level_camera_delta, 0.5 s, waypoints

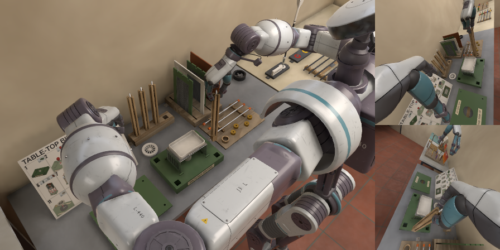R 114 898 946, 1 100 1, -91 1 -41, 6, tips 22 40 153, 23 77 155, 9 56 79. L -240 814 654, 1 100 0, -6 0 -100, 119, tips 22 14 152, 30 -130 154, 6 -130 154. Base. Camera 1241, 0 75 66, 100 0 0

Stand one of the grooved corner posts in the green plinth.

R518512452499477499494t503520494i503480493m500499501 L500500500 B500500500
